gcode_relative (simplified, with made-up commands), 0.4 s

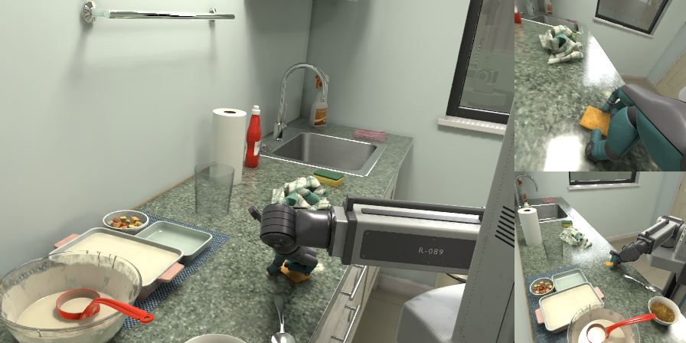R 351 366 3, 37 9 -92, 28 -96 2, 16, tips 17 22 105, 17 73 105, 6 33 81, -8 30 73, -17 31 65. Camera -547 803 585, 88 -34 -33, -33 -94 8

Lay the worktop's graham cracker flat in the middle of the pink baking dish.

G91 G1 X3.0 Y11.7 Z35.0 A0.0 B0.0 C0.0 S12.4
M100 (middle) 0.0 1.5 -1.6
M100 (ring) 0.2 -0.9 -2.9
M100 (little) 0.5 1.1 -1.7
